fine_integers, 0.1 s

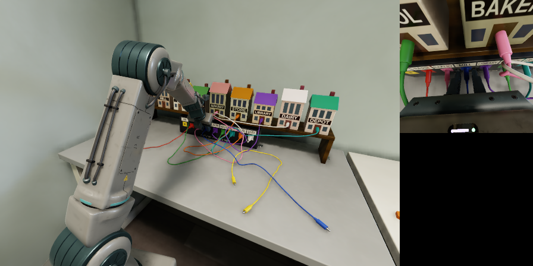R 697 -108 66, 62 -15 -77, -23 -97 0, 24. Base. Camera -112 -253 430, 88 19 -43, 21 -98 1
69724,-10755,6564,28664,-3367,10263,2390,0,0,0

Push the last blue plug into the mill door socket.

69511,-10758,6852,28583,-3611,10232,2391,0,0,0
